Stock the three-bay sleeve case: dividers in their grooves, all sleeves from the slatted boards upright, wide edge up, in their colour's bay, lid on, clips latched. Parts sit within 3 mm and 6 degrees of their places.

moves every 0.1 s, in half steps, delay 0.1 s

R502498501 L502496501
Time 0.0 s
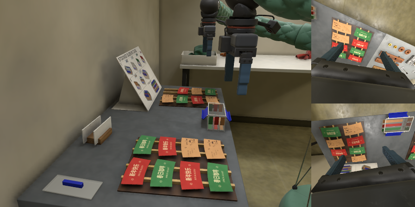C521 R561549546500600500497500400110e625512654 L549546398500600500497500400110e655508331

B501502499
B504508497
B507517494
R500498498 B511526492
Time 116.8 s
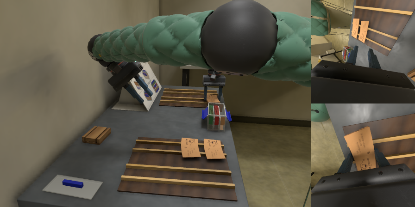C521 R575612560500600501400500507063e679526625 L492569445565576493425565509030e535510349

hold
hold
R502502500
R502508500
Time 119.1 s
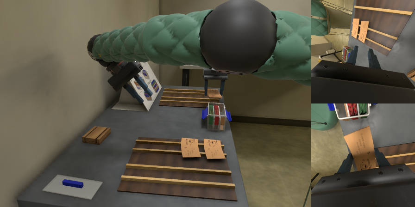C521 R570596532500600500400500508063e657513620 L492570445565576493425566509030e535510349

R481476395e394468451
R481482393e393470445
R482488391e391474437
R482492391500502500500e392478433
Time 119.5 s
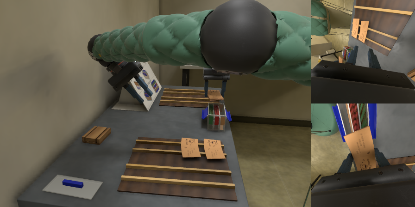C521 R565591508500600501400500508063e630504607 L492570445565576493425566509030e535510349

R483496393e398484433
R483500395e401490428
R482504391e399496421
R482510391e402500418
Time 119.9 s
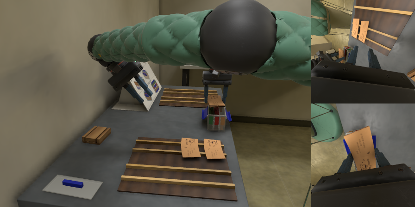C521 R560591486501600501400500509063e610500592 L492570445565576493425565509030e535510349

R481514393499502502500e408504414
R482520397e414512413
R484526397e417516410
R484530399e421524409
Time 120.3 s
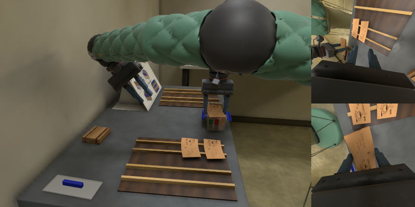C521 R556595464500600501400500510063e591499574 L492570444565576493425565509030e535510349

R485532401e427528409
R483534401e431530408
R487534417e442534420
R491532442e459534444
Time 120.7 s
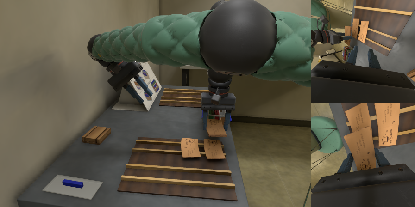C521 R552602446500600501400500510063e580502560 L492570444565576493425566510030e535510349

R497524472e478528472
R502514493
hold
hold
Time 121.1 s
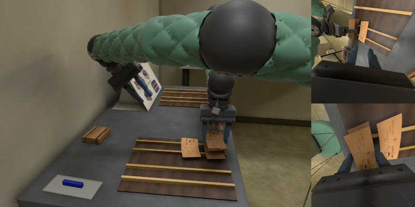C521 R550608438500600500400500510063e575506552 L492570444565576493425566510030e535510349

hold
R500498500
hold
hold
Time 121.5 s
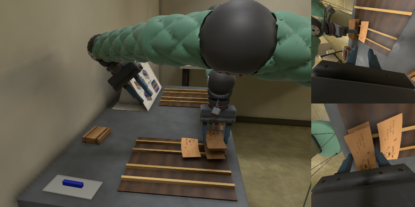C521 R550608437500600500400500510063e575506552 L492570444565576493425565510030e535510349

R502496501500502500500
R502500500
R499508494
R497516488
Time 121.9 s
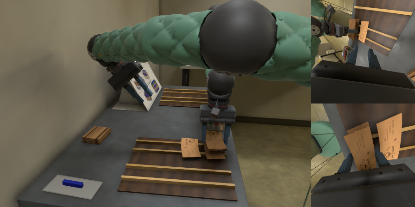C521 R550608437500600500401500511063e574506551 L492570444565576493425565510030e535510349

R498520490
R499516496
R502508500498502499500
R502500501498502499510
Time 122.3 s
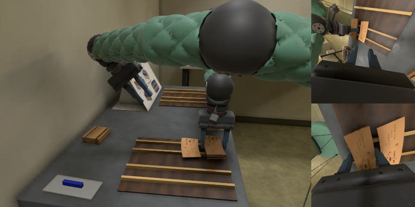C521 R549612435500600500401500511063e573509549 L492570444565576493425566510030e535510349

R502498501500500500506
hold
hold
R502500501
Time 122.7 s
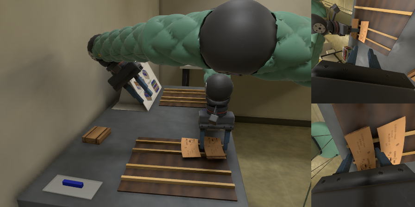C521 R549612435500600500401500511069e573509549 L492570444565576493425565510030e535510349

R502504501
R502508501
hold
hold
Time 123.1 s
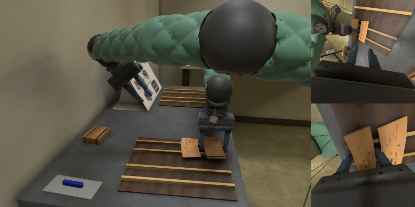C521 R549614435500600500401500511069e572510549 L492570444565576493425566510030e535510349

R502496501500500500481
hold
hold
hold
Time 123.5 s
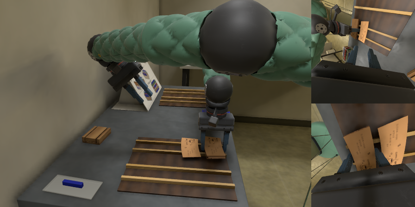C521 R549614436501600500401501511063e572510549 L492570444565576493425565510030e535510349

hold
R492482502
R479460505
R450452515498498500500e509486510
R419464523e504500509
R415482524500498500500
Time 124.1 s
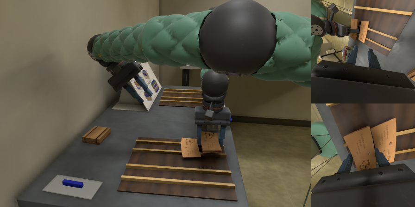C521 R542607438501600500401501510063e574507551 L492570444565576493425565510030e535510349

R437498518
R467506508500498502500
R490504502
R502502501
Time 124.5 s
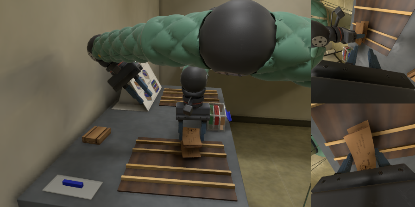C521 R530607441501600500400501509063e574509551 L492570444565575493425566510030e535510349

hold
R502498501
hold
hold
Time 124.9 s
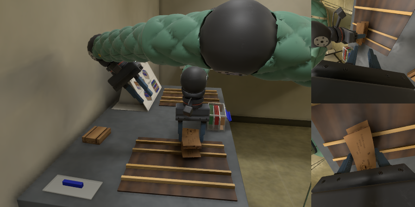C521 R530607441500600500400500509063e574509551 L492570444565576493425565510030e535510349

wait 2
R503496503
hold
R503498503
hold
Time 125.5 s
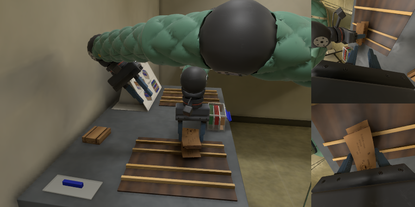C521 R530608441500600500400500509063e574509552 L492570444565576493425565510030e535510349

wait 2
R500506492
R497514482500498500500
R497520482
R500518492
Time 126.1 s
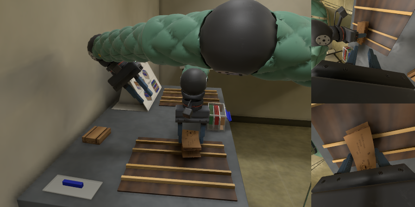C521 R530610439501600500400501508063e572511549 L492570444565576493425565510030e535510349

R501510498
R502502501500500502510
R502498501500500502506
hold
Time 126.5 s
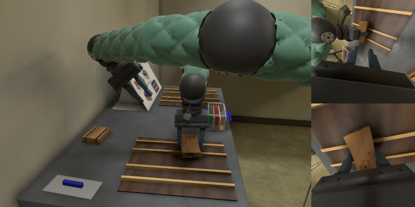C521 R529612438500600500400500508073e571512548 L492570444565576493425566510030e535510349

hold
hold
R502504501
R502508501
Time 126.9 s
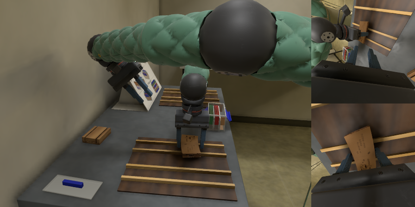C521 R529612438500600500400500508069e571512548 L492570444565576493425566510030e535510349

hold
hold
R502498500498500500481
hold
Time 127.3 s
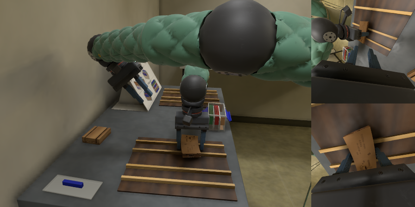C521 R529614438500600500400500508069e571513548 L492570444565576493425566510030e535510349

R502498501500500500500
hold
R502492501
R500474502500500502500
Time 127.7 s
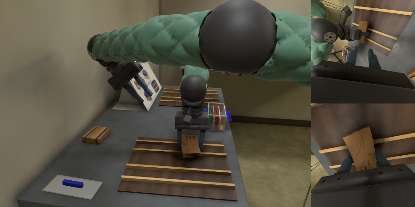C521 R530614438500600500400500508063e571513548 L492570444565576493425565510030e535510349

R499454504500500506500e507476504 L506496500
R496448509501500518500e513462509 L528496497499500494500
R493450514501502529500 L556494494499498488500
R491454515502502532500 L582496491497498482500e501516479
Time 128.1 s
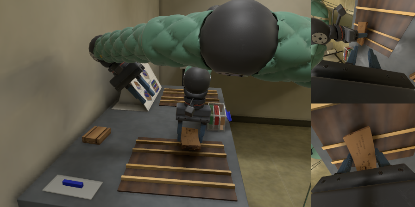C521 R528605439488599501401488508063e574504550 L498569443568573493428569509030e535510346

R489454515503502534500 L593500491496498478500e502518477
R489454515503500534500 L581510494497500482500e500522484
R492454517503500534500 L559518497
R490452517503502534500 L531512500499500496500
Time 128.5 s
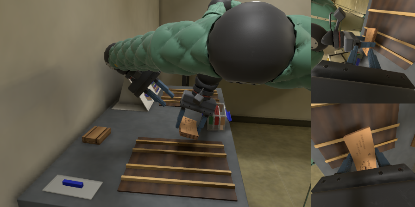C521 R526597442468595503406468509063e577497552 L512571441576565492435576507030e536511340

R490452517503502534500 L513502501
R491452515503502534500
R493454514502502532500
R495462512503500526500e508482500
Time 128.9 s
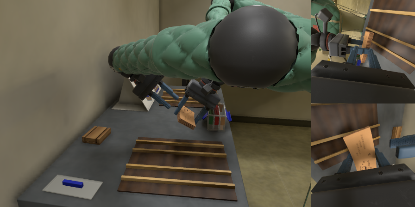C521 R524586445444582505418443509063e582489554 L514572441576564491436577507030e536512338

R496472509503500520500e504490499
R499482504501500512500e500500498
hold
hold
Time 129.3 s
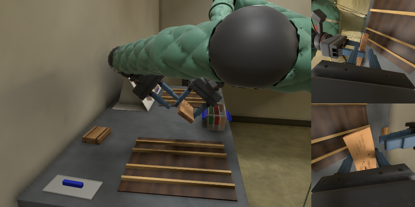C521 R523583446436576506424436508063e583486554 L514572441576564492436577507030e536512338

hold
hold
hold
L503496503
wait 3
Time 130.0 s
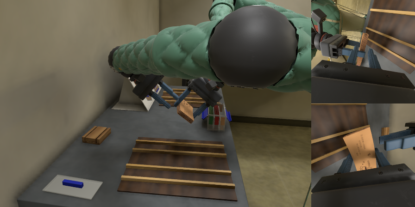C521 R523583447436577506424436508063e583486554 L514572441576564491436577507030e536512339

L515508500
L526516497500498502500
L530520496
L524514498
L516508500e495506512
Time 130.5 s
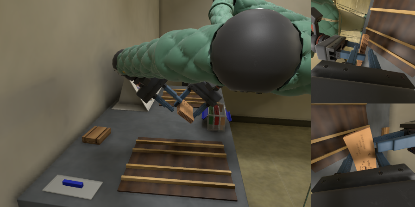C521 R523583446436577506424436508063e583486554 L519576441576565492436576507030e537514335

Le495504514
hold
hold
L502496501498500500470
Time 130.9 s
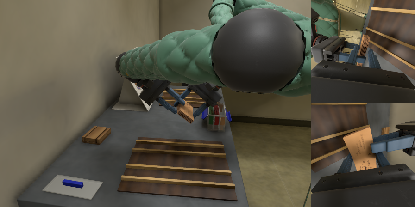C521 R523583447436577506424436508063e583486554 L520577441576565492436576507030e537513335

hold
L502498501500500500500
hold
hold
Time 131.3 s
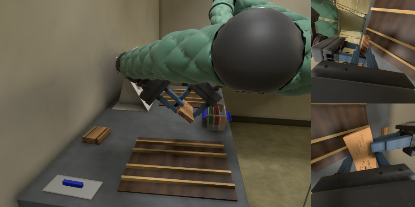C521 R523583447436577506424436508063e583486554 L520577441576565492436576506014e537513336

L502496501
hold
hold
hold
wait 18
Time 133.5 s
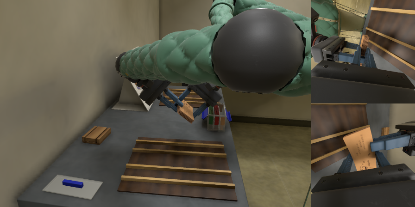C521 R523583447436577506424436508063e583486554 L520577441576565492436576506013e537513336

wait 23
R502498501500500500511
hold
hold
hold
R506494500
R521476501
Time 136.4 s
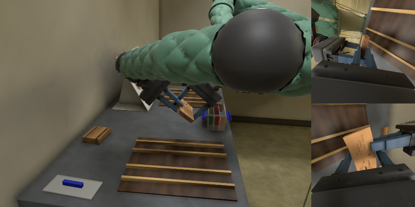C521 R523583447436577506424436508074e583486554 L520577441576565492436576506014e537513336

R538456503
R552452524493498496500
R559460551485498489522e556500589 L505496505
R558478582478496485500e580520626 L519498518500500508500
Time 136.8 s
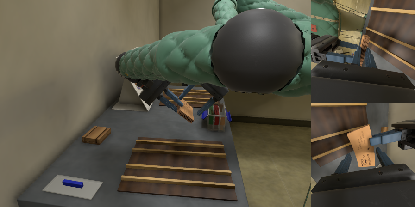C521 R529577448437577505423437509074e588482558 L520577440576565492436576507014e537513336

R554492598475494482500e595542643 L536502534502502516500
R552500604472494480500e608560648 L554502550503504526500
R552500604472494480500e619566641 L563502562504504532500
R551500601473494482500e628564628 L569502567505502536500
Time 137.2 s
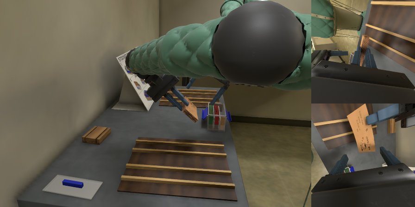C521 R541574466446584489416448516096e608488585 L526577447569572492428569508014e537510337

R551500601473494482500e635566616 L571502566505502536500
R550502599472494480500e638570603 L570500565507504533500
R551510601470492479500e641578590 L571502566507504533500
R550524597470492481500 L569502569505504534500
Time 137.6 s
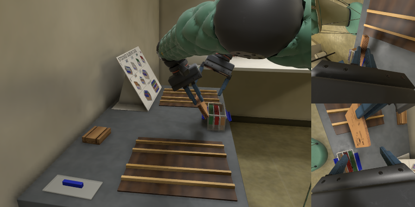C521 R552575487458585470410463521096e637501610 L541578460548587493413549512014e538501343

R546536589472494480500 L566500566505502536500
R544552582472494480500 L566500564507504535500e505450569
R540562574472494480500 L568498563507504533500
R539570573472494480500 L570498565505504534500
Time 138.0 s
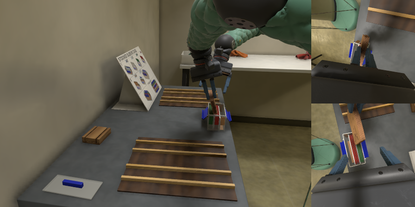C521 R562582506471581450405480523096e665519623 L555579475524597496404525516014e539490355

R538572569473494482500 L565500562504502532500e514450594
R531562556478494485500 L549508545504502524500e512464578
R523542540485496489500 L529516524503502514500
R511522518492498494500 L512516505
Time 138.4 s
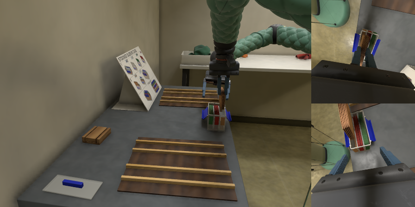C521 R570598522484572432402498520096e682532626 L569581488501600499402502519014e543478374

L502508500
L501502498500500502500
hold
hold
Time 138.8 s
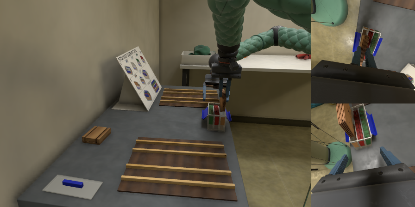C521 R571600523486571431402500520096e683533626 L569583488500600500402500519014e543479375

hold
hold
hold
L499498496
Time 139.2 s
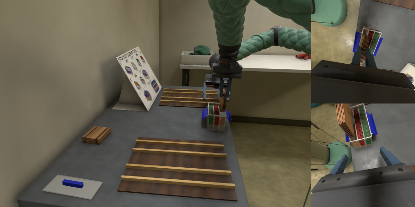C521 R571600524486571431402500520096e683533626 L570583488499600500402499519014e543478375

R499498494 L499498494
hold
L501496496
R501496498
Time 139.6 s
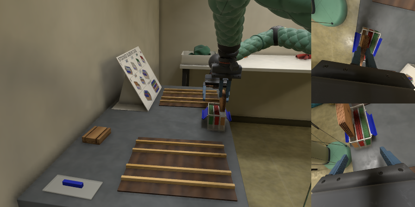C521 R570600523486571431402500520096e683533626 L569583488499600500402500519014e543479375

hold
L501498498
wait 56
L505502495
L507508494
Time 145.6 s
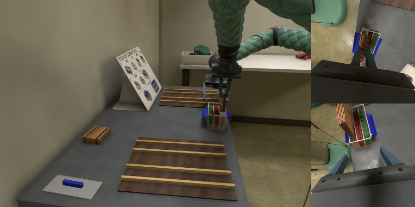C521 R570600523486571431402500520096e683533626 L569583488499600500402499519014e543479374

L505514495
L503518497
L501520498
L501522498e493516514
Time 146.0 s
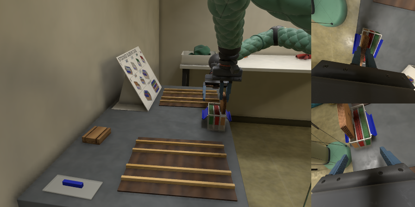C521 R570600523486571431402500520096e683533626 L570586487499600500402499519014e542480375

L502530500e490524517
L502536500e488528518
L501538498e488530518
L501532498e489526515
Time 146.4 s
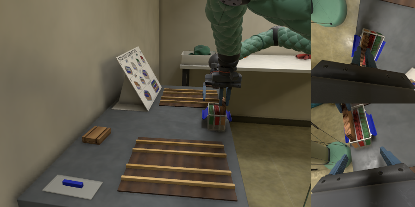C521 R570600523486571431402500520096e683533626 L570594487499600500402500519014e541484378

L501518498e493518512
hold
hold
hold
